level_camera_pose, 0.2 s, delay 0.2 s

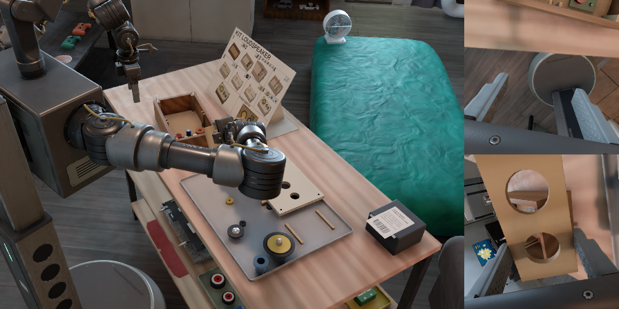R -35 949 1241, -29 58 76, 26 81 -52, 70. L -325 870 1372, 0 100 0, 36 0 -93, 76. Base. Camera 1892, 0 64 77, 100 -1 0
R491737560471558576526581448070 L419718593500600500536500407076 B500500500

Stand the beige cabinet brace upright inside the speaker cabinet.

R470729585466526590513596476060 L446708603500600500536500407036
